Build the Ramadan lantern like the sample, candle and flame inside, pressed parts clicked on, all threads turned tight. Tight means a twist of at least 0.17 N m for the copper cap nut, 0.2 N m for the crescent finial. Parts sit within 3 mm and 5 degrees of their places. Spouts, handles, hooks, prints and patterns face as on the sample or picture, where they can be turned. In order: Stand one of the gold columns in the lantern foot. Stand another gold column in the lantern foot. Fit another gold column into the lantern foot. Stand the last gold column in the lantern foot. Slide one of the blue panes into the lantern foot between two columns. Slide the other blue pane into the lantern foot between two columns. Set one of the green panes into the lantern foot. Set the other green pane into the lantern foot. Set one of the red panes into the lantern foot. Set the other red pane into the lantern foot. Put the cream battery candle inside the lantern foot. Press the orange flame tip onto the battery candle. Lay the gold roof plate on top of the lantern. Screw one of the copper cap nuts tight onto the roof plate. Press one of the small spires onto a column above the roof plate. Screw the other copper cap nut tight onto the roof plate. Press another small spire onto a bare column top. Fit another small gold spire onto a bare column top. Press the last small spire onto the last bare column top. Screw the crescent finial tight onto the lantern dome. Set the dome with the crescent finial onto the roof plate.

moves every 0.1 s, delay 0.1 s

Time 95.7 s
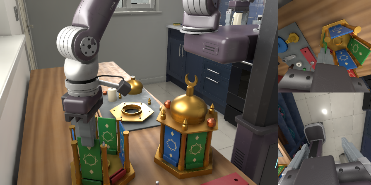C522 R625532556500600501592500539094e634423511 L471575360500600501519499598003e503469397

L501505501
L501504501
L501504501
L501505501
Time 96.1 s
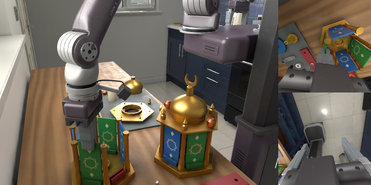C522 R625532556500600501592499539094e634423511 L471578360500600501519499598003e503471396

L501505501
L501504501
L500503501
L500499501
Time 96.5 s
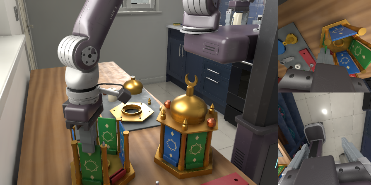C522 R625532556500600501592500539094e634423511 L471580360501600501519499598003e502472396

hold
hold
hold
hold
